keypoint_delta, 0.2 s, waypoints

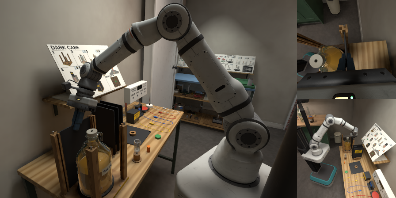R -274 317 531, -20 88 -43, -90 0 43, 3. Base. Camera 586, 1 34 94, 100 -4 0

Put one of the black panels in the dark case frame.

R500500500496500502504500498 B500500500
